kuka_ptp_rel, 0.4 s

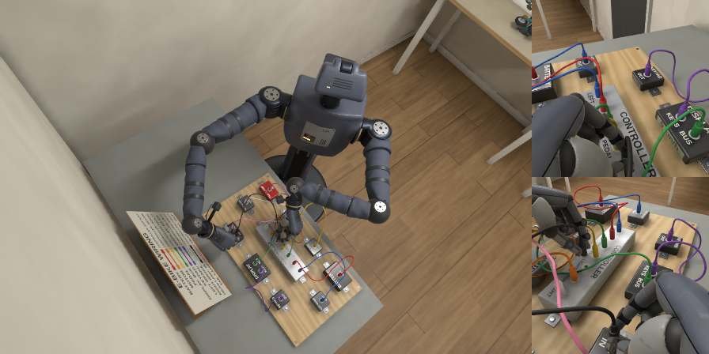R joints 89 38 -97 56 142 -80 -40, 579 -197 103, -51 24 -83, 46 89 -3, 0, tips 14 36 124, 16 58 126, 7 44 65, -10 41 58, -20 38 54. L joints 89 13 -98 110 41 -100 159, 538 -26 98, 43 -36 -83, -63 -77 1, 0, tips 14 -38 124, 17 -59 125, 6 -45 62, -10 -42 57, -20 -38 54. Torso joints 641. Base. Camera 980 -132 1448, -45 -1 -89, -27 95 12

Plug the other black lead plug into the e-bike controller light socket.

R: PTP_REL {A1 -2.10, A2 0.12, A3 0.73, A4 0.10, A5 -0.37, A6 1.22, A7 -2.10}
L: PTP_REL {A1 -1.96, A2 0.12, A3 -0.89, A4 -0.61, A5 -1.74, A6 1.22, A7 0.61}
